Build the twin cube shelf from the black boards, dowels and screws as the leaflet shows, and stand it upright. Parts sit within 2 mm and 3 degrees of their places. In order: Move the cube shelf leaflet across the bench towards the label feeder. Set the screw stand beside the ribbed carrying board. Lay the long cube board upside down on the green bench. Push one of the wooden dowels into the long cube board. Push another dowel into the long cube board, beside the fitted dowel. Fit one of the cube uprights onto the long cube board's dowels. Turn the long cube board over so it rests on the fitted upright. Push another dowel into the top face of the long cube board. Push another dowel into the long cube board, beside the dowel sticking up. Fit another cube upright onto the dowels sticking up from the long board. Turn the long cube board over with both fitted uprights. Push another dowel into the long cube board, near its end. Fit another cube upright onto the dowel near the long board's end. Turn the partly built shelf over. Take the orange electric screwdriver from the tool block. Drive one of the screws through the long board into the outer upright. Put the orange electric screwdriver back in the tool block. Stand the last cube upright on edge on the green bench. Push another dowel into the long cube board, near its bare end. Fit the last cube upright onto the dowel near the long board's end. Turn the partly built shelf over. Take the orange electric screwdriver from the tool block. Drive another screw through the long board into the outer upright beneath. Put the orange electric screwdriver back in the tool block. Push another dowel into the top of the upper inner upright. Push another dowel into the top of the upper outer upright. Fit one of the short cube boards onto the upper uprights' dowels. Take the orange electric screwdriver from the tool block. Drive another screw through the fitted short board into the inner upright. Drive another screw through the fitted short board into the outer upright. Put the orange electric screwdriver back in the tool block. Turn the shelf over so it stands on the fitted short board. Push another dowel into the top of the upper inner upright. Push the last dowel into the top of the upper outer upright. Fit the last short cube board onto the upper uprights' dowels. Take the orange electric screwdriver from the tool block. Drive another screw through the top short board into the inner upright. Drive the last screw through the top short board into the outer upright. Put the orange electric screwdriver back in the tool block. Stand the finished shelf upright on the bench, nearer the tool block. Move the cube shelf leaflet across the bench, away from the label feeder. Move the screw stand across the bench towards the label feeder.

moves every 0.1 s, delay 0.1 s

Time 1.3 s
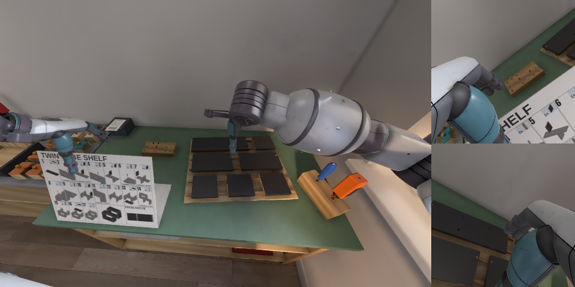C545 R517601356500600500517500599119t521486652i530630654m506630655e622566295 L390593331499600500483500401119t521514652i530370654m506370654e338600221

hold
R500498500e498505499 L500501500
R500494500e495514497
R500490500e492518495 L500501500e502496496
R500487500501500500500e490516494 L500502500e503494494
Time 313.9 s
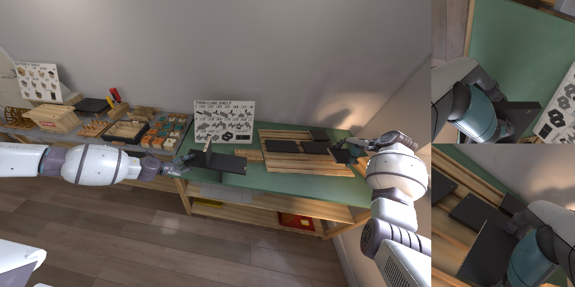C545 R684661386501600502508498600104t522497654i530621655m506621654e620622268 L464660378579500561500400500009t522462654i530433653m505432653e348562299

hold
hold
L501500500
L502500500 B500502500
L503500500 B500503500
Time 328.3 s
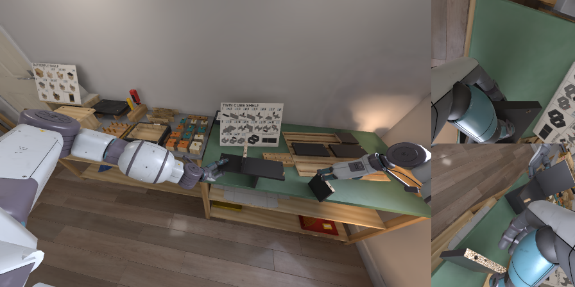C545 R634647340511594533401511503043t521526653i530588654m506589654e660588215 L511660369579500561500400500010t522462654i529432653m506431653e378570327

R505500503488489508500t500501500
R505501503490491507500m500501500
R504504502491493505500
R502507501494495503500
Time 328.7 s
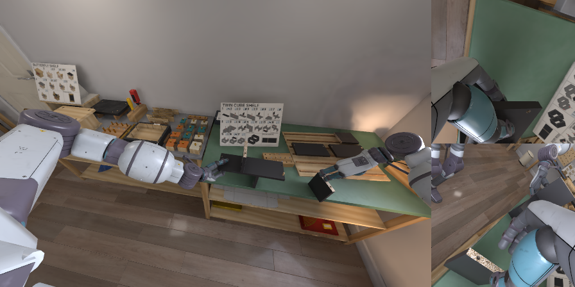C545 R635648340497598520401500488043t521526653i530589654m506590654e656593227 L510660369579500561500400500010t522462654i529432653m506431653e378570327

R501508500496497501500
R501506500
R501503500
hold
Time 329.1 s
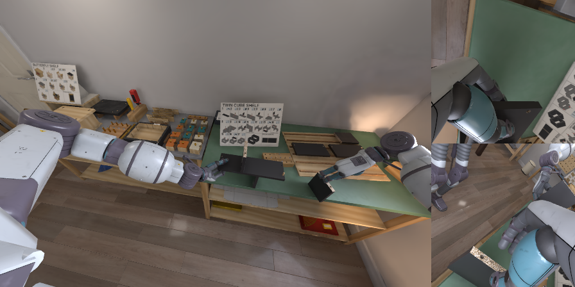C545 R635650340496598517401498485043t521526653i530589654m506590654e655595230 L511660369579500561500400500010t522462654i529432653m506431653e378570327

hold
hold
R499503500500501500500t500504500i500497500m500497500
R499507499t500505500i500496500m500496500
R498513499500501500500t500505500i500496500m500496500
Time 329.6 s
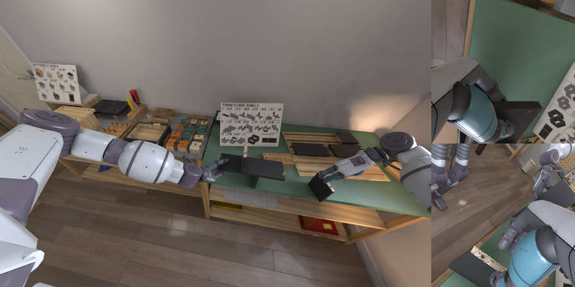C545 R635651340496598517401498486040t522528653i530588654m506588654e655595230 L511660370579500561500400500010t522462654i529432653m506431653e378570327

R498518499501501500500t500504500i500496500m500496500
R499523500t500502500i500499500m500499500
R500524500500501500500t500506499i500496500m500498500
R500521500t500501500i500499500
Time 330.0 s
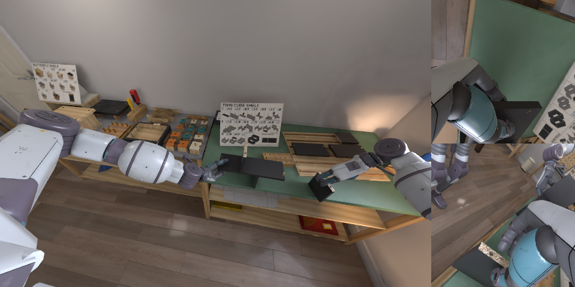C545 R634659340496598518401498487031t522533653i530584654m506584654e654598229 L511660370579500561500400500010t522462654i529432653m506431653e378570327

R500517500t500504499i500498500
R500509500t500498500i500501500
R500504499
hold
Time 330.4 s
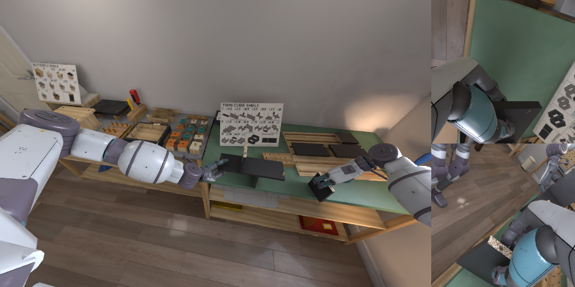C545 R634665340496598517401498487028t522535653i529582654m506583654e652601230 L510660369579500561500400500010t522462654i529432653m506431653e378570327

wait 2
Ri500499500m500499500
Rt500504500i500496500m500496500
hold
Ri500496500m500496500
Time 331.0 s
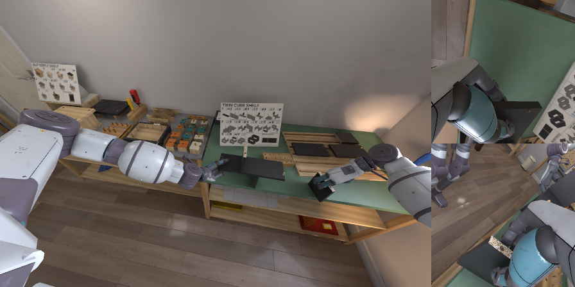C545 R634665340496598517401498487026t522535653i529581654m506581654e652601229 L511660369579500561500400500010t522462654i529432653m506431653e378570327

Rt500503500i500496500m500496500
Ri500496500m500496500
Rt500503500i500496500m500496500
Ri500495500m500496500
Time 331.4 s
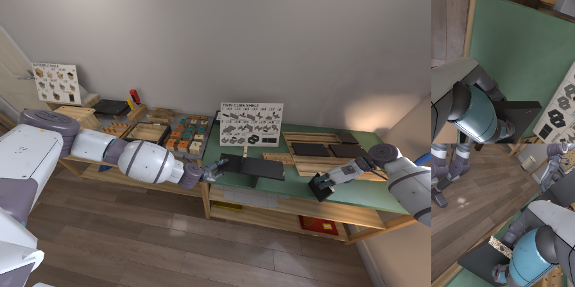C545 R634665340496598517401498487017t522539653i529576654m506576654e652601229 L511660369579500561500400500010t522462654i529432653m506431653e378570327

Rt499503500i500495500m500496500
Rt499500500i500495500m500496500
Rt500498500i501500500m500499500
Rt500506498i500496498m500499499
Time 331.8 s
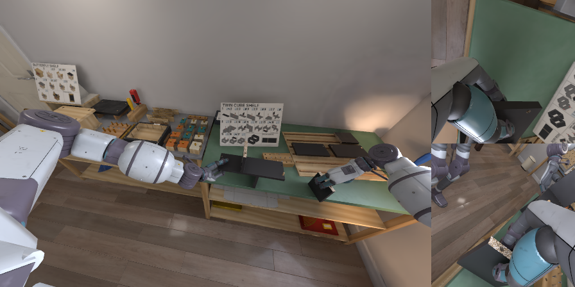C545 R634665340496598517401498487013t521539653i529572655m506572654e652601229 L511660370579500561500400500010t522462654i529432653m506431653e378570327

Rt501515496i500493497m500498498
Rt502520494i499489496m500496498
Rt502518495m500495498
Ri500488496
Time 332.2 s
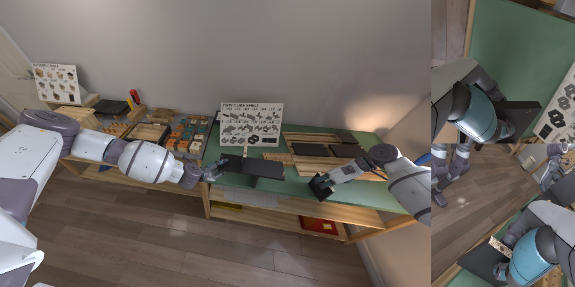C545 R634665340496598517401498487010t521542652i530571654m506573654e652601229 L510660369579500561500400500010t522462654i529432653m506431653e378570327

Ri500488496m501494498
hold
hold
R500498500
R500495500
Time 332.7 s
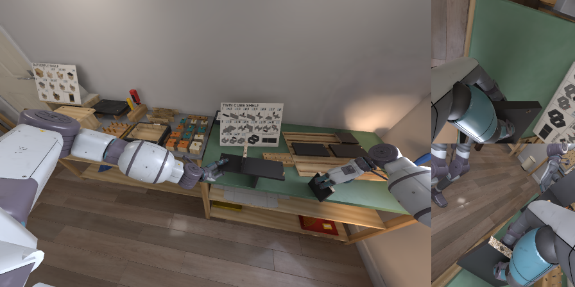C545 R634665340496598517401498487010t522542653i530571654m506572654e652601229 L511660369579500561500400500010t522462654i529432653m506431653e378570327

R500488500
R499482500
R495475502
R490470503500502500500
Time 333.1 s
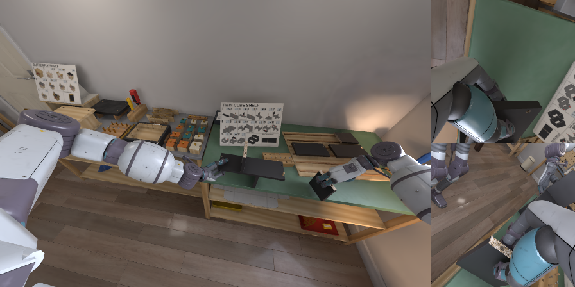C545 R634660340496598517401498487010t522542653i530571654m506573654e653599229 L510660369579500561500400500010t522462654i529432653m506431653e378570327

R482467505500504500500e505489499
R474466507500505500500e504490501
R467468509500506500500
R463471510500506500500
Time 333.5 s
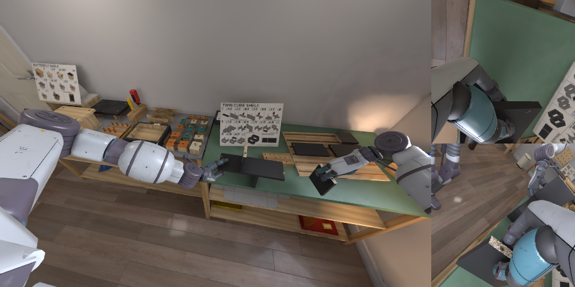C545 R626646343498598518400499493010t522542653i530571654m506572654e655595230 L511660370579500561500400500010t522462654i529432653m506431653e379570327

R461471511500507500500
R460469511501507500500
R460470511501507501500
R460471511501507501500
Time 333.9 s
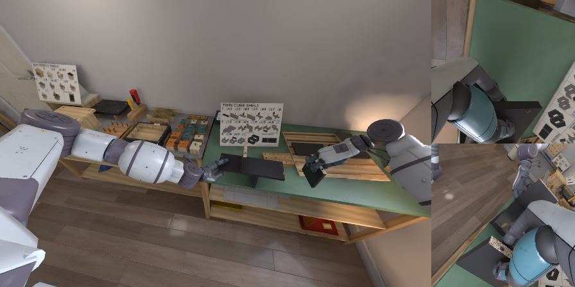C545 R612636347500598518400500502010t522542653i530571654m506572654e655595233 L511660370579500561500400500010t522462654i529432653m506431653e379570327

R461471511500507501500
R461471511500507500500
R462472511501507500500
R464475510501507501500
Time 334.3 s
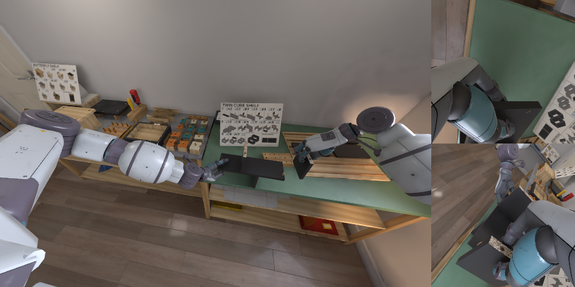C545 R594622352502598518401500513010t522542653i530571654m506573654e652597242 L511660370579500561500400500010t522462654i529432653m506431653e378570327

R471485507500505501500
R478495505500504501500
R487503503 Lt500485496m500505498
R494507501
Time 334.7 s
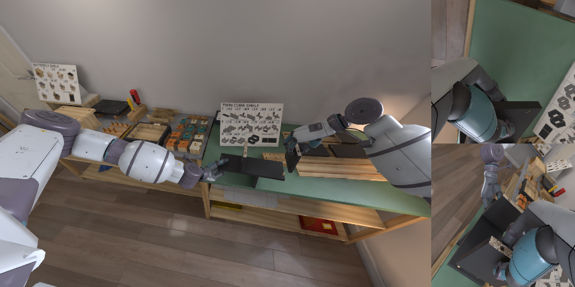C545 R583617355503598517402500520010t522542653i530571654m506573654e650598247 L511660370579500561500400500010t522462654i529432653m506431653e379570327

R499506500t503516495
R500503500
hold
hold
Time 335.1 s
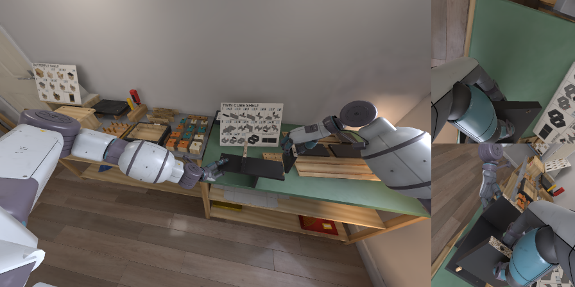C545 R582619355503598518402499520010t522541653i530571654m506572654e649599247 L511660370579500561500400500010t522462654i529432653m506431653e378570327

R501500500
hold
hold
hold
R499503499 L500499500
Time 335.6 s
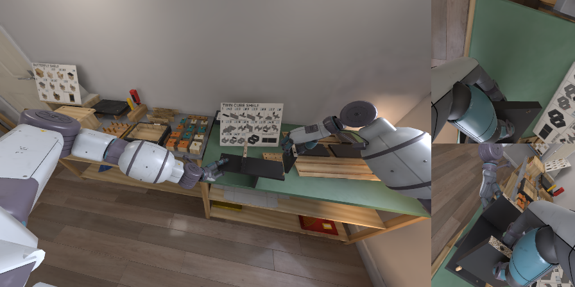C545 R582620355503598518402499520010t522541653i530571654m506572654e649599247 L511660370579500561500400500010t522462654i529432653m506431653e379570327

R499507498500501499500
R499510497 L500499500
R499510497500501500500
R499507498
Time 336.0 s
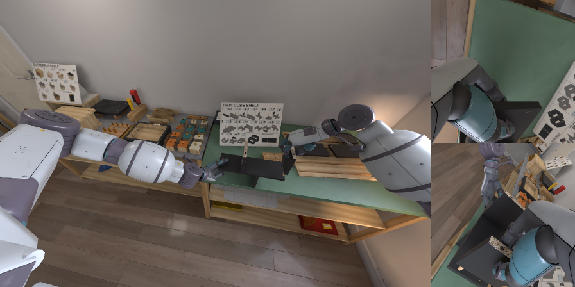C545 R582623354504598518402500521010t522541653i530571654m506572654e649600245 L511660370579500561500400500010t522462654i529432653m506431653e379570327

R500504499
hold
hold
hold
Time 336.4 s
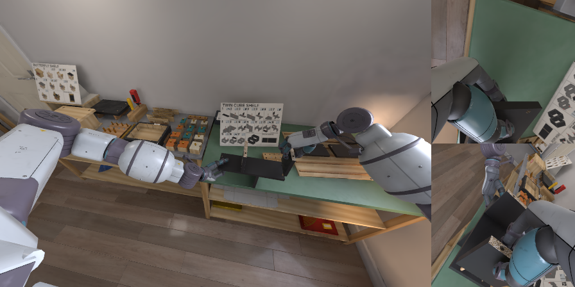C545 R582624354503598518402499522010t522541653i530571654m506572654e649601244 L511660370579500561500400500010t522462654i529432653m506431653e379570327

R499500499
R499501499
R499502500
R499503500
R500504500e502498498
R500504500
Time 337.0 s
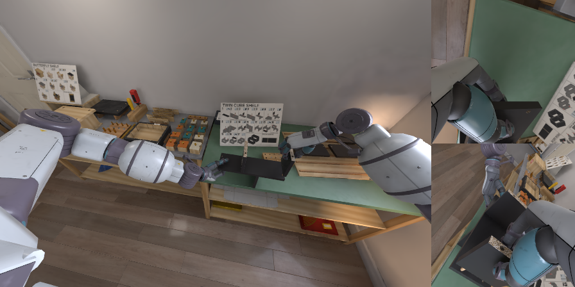C545 R581625354503598518402499522010t522541653i530571654m506572654e649601244 L511660370579500561500400500010t522462654i529432653m506431653e379570327

R500505500
R500506499
R500508499 L499502500
R500509500 L498504500
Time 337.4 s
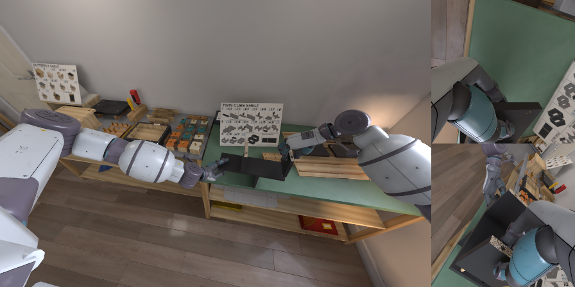C545 R581627354503598518402499522010t522542653i530571654m506572654e649601244 L511660370579500561500400500010t521463654i529432653m506432653e379570327

R500509500 L498504500
hold
hold
Rt505521493i499487495m500493497 L500502500t501479494i500510496
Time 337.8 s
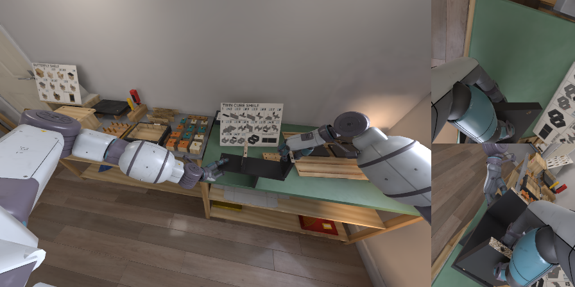C545 R582628354503598518402499522010t521541653i530570654m506572654e649601244 L511660370579500561500400500010t521463654i529433653m506433653e379570327

Rt506534486i499479491m500489495 L500503500t503466488i500518492m501508496
R500505500t507538483i499476489m500487494 Lt504457482i500523488m501511494
R500508501t507539483i500475489m501486494 L500503500t504456481m501511494
R501510501 L500503500i499524487m501512494
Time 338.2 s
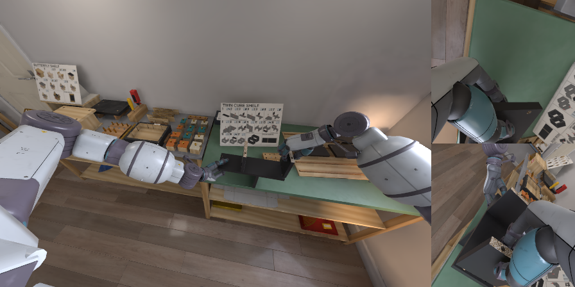C545 R582628354503598518402499522009t521542652i530570654m506572654e649601244 L511661370579499561499400500008t521463654i529434652m506433653e379571327

R500512500i499475488 L500504500
R501513501
R501513502t507538483m500487494 L500505500t504456481
hold
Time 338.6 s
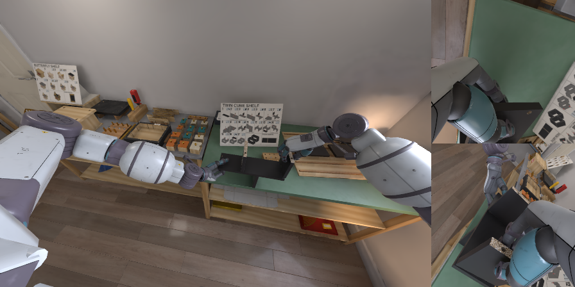C545 R582629355503598518402499522009t520542652i533569654m507572654e649602244 L511661371579499561499400500008t522463654i530435652m507434653e379571328

R500511501
hold
hold
hold
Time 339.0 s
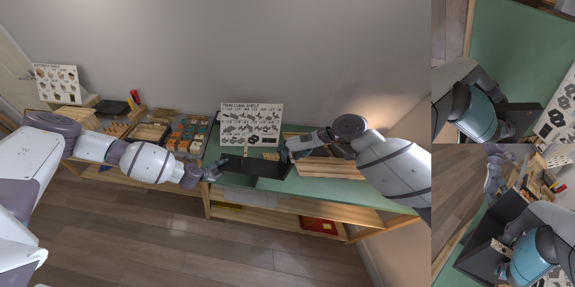C545 R581630355503598519402499522008t519542652i534569654m506572654e649602244 L511661371579499561499400499008t522464654i530435652m507435652e379571328

R501508501t506534486i495479491m500488495 L500503500t504459484i499519491m499509496
R501505501t506530488i495482492m500489495 L500502500t503462486i499517492m499507496
R500502501t506528490i496483493m500490496 L500501500t503465488i500516493m500507497
R500500501t507526491m501490496 L500500500t504467489m501506497
Rt506525491i500484493m501491496 Lt503468489i499515493m501506497
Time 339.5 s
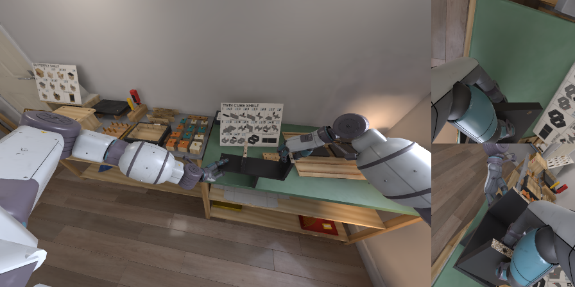C545 R581629353503598518402499522009t518542652i529570654m505573654e649602243 L511661370579499561499400500009t522463654i530434653m506434653e379571327

Rt506524492i500484494 Lt502470490
Rt506523492 Lt502471491i500515493
Ri500485494 Lt502472491
hold
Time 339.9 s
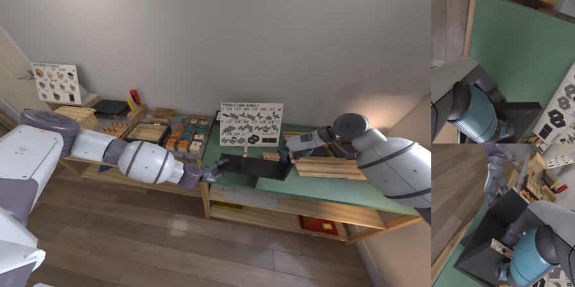C545 R581629353503598518402499522010t518542652i529570654m505573654e649602243 L510660370579500561500400500009t522463654i529433653m506433653e378570327

Rt505522493m501492497 Lt502473491i500515493
hold
R500501500
hold
R500502500 L500503499
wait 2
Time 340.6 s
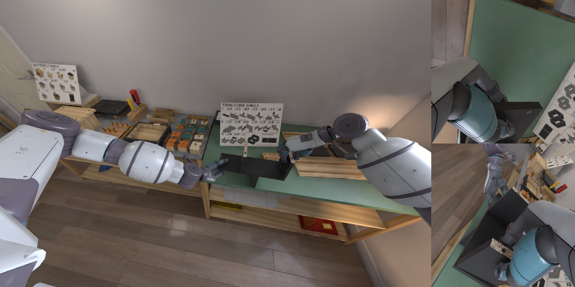C545 R581629354503598518402499522010t519542652i531570654m506573654e649602243 L511661370579500561500400500009t522463654i530433653m506433653e379570327

hold
R501502500500502500500 L500501500
R501502500500504500500
R501502500500504500500
R501502500500504500500
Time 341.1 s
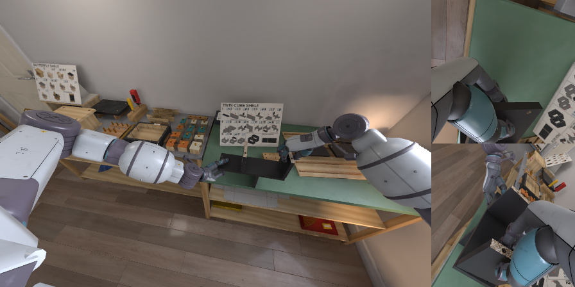C545 R581629354504598518403499524010t518542652i531570654m506573655e649602242 L511661370579500561500400500009t522463654i530433653m506433653e379570327

R501502500500504500500i499487495
R501502500500504500500
R501502500500503500500
hold
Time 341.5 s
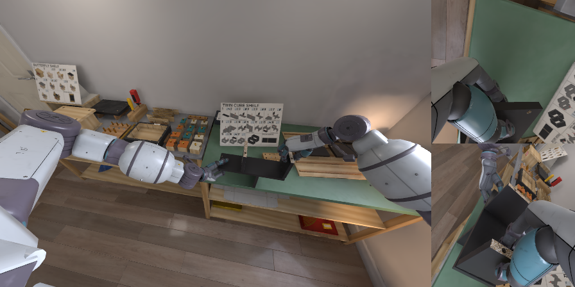C545 R581629354505598518404499529010t518542652i531570654m506573655e650601241 L511661370579500561500400500009t522463654i530433653m506433653e379570327

hold
Rt503517495i499490496m500494497 Lt502475492i499513494m500506497
Rt501506499i500496499m500498499 Lt501477493i499511495m500505497
Rt500499500i500501500m500501500 Lt501479494i500510496m500504498
Lt501480495
Rt500499500i500501500m500501500 Lt501481495
Ri500501500 Li499509496
